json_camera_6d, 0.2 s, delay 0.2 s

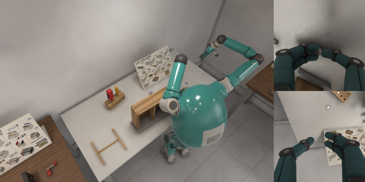R 597 -307 1582, -30 43 85, -74 45 -49, 24, tips 0 -21 146, 12 21 147, -12 20 147. L 322 77 1677, 1 60 80, 94 27 -21, 5, tips 0 13 129, 12 -9 130, -12 -9 130. Base. Camera 1403, -2 -60 -80
{"right": {"position": [0.597, -0.307, 1.582], "rotation": [0.598, 0.780, -0.186, -0.743, 0.453, -0.492], "gripper": 0.024, "thumb": [0.000, -0.021, 0.146], "index": [0.012, 0.021, 0.147], "middle": [-0.012, 0.020, 0.147]}, "left": {"position": [0.322, 0.077, 1.677], "rotation": [0.343, -0.754, 0.560, 0.939, 0.271, -0.210], "gripper": 0.005, "thumb": [0.000, 0.013, 0.129], "index": [0.012, -0.009, 0.130], "middle": [-0.012, -0.009, 0.130]}, "base": [0.000, 0.000, 0.000]}

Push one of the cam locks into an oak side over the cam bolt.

{"right": {"position": [0.597, -0.307, 1.582], "rotation": [0.598, 0.780, -0.186, -0.743, 0.453, -0.492], "gripper": 0.024, "thumb": [0.000, -0.021, 0.146], "index": [0.012, 0.020, 0.147], "middle": [-0.012, 0.020, 0.147]}, "left": {"position": [0.322, 0.061, 1.657], "rotation": [0.343, -0.753, 0.561, 0.939, 0.271, -0.211], "gripper": 0.001, "thumb": [0.000, 0.011, 0.128], "index": [0.012, -0.007, 0.130], "middle": [-0.012, -0.008, 0.129]}, "base": [0.000, 0.000, 0.000]}
